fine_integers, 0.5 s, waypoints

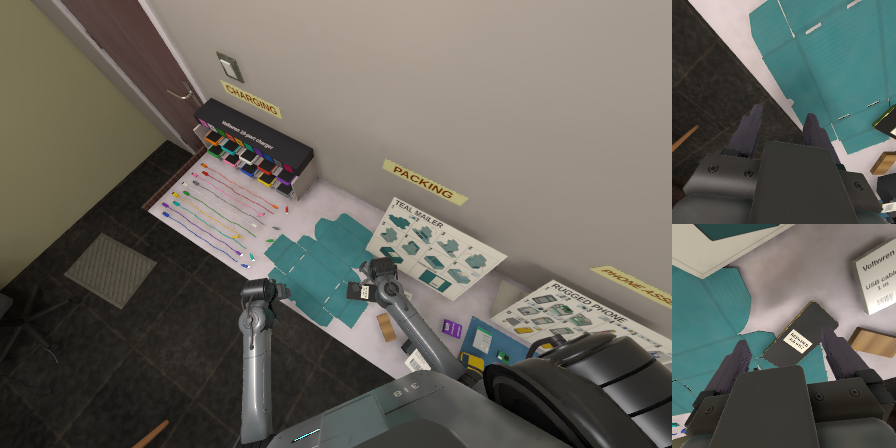R 277 -195 939, 0 0 -100, -92 -40 0, 94. L 335 159 973, -1 -7 -100, -14 -99 7, 56. Base. Head -20 69. Camera 212 -19 1848, 34 -12 -93, -34 -94 0
27680,-19476,93926,26304,-17150,-27,9400,33488,15890,97331,30672,-2193,-88,5600,0,0,0,-3503,12001

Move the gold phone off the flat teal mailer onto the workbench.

27775,-19510,93968,26329,-17120,-3,9400,33609,15863,97386,30657,-2191,-66,5600,5507,8991,-3183,-3509,11999
